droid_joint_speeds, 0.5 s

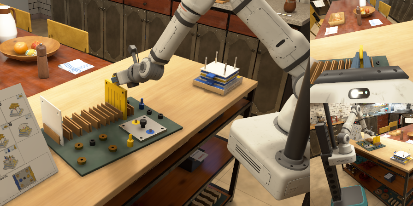R joints -51 43 109 47 -38 -23, 557 463 165, 81 30 -50, 35 -94 0, 10. Torso joints 550. Base. Camera -692 854 775, 80 -36 -48, -38 -92 5

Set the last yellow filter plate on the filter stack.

[0.03, -0.25, 0.05, 0.14, 0.14, -0.19, 1.00, 0.000, 0.000, 0.000, 0.000]
